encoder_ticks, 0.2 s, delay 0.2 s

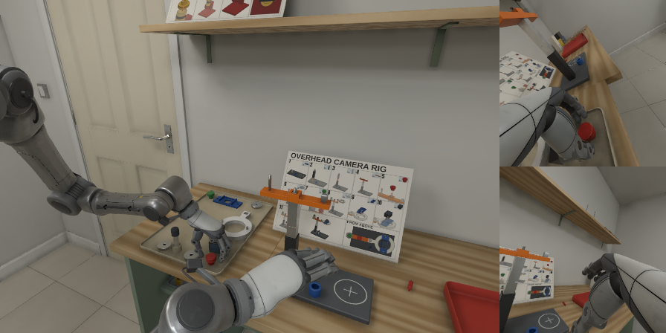R joints 32 16 -49 84 -26 -21 84, 709 78 224, 46 59 -66, 75 14 64, 104, tips 9 -10 133, 25 112 135, 6 113 135, -11 113 131. L joints -9 27 -12 116 16 -64 15, 480 348 36, -1 0 -100, -100 9 1, 47, tips 13 -19 134, 25 -82 136, 7 -82 136, -11 -44 72. Torso joints 860. Base. Camera 640 -343 624, -5 92 -38, 100 5 -1
2408,2234,1495,3008,1747,1810,3009,104,9,-10,133,25,112,135,6,113,135,-11,113,131,1943,2356,1913,3371,2226,1319,2218,47,13,-19,134,25,-82,136,7,-82,136,-11,-44,72,860,0,0,2048

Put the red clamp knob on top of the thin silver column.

2408,2234,1495,3008,1747,1810,3009,104,9,-10,133,25,112,135,7,113,135,-11,113,131,1941,2353,1912,3362,2222,1330,2216,42,14,-22,134,25,-78,136,7,-78,136,-11,-44,72,860,0,0,2048
